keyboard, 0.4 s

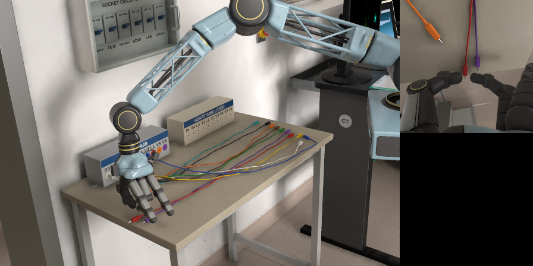R -233 761 1278, 3 99 -13, 67 -12 -73, 15, tips 0 -21 158, 30 125 157, 0 18 160, -30 125 157. Base. Camera 799, -2 38 92, 100 6 0

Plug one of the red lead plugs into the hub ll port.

> d1 f23 w2 k1
